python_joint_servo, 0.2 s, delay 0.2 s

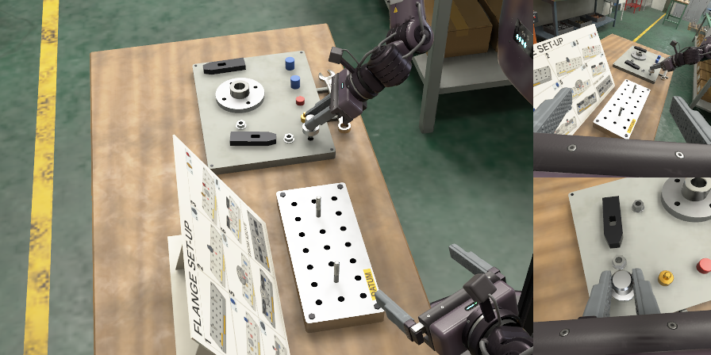R joints 32 82 -104 126 47 -56 -102, 359 -366 57, 65 -32 -69, -44 -90 0, 22. L joints 44 75 -38 89 -66 58 -140, 491 270 340, 11 -95 -28, -98 -15 13, 110. Torso joints 844. Base. Camera 901 826 1208, -24 -66 -71, -93 38 -4
right.servo_j([0.554, 1.433, -1.820, 2.203, 0.821, -0.982, -1.782])
right.gripper.move(0.022)
left.servo_j([0.771, 1.304, -0.655, 1.560, -1.147, 1.013, -2.442])
left.gripper.move(0.110)
torso.move(0.844)
base.move(0.000, 0.000, 0.000)

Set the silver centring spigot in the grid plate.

right.servo_j([0.599, 1.481, -1.757, 2.371, 0.761, -1.031, -1.901])
right.gripper.move(0.000)
left.servo_j([0.777, 1.301, -0.661, 1.554, -1.153, 1.012, -2.448])
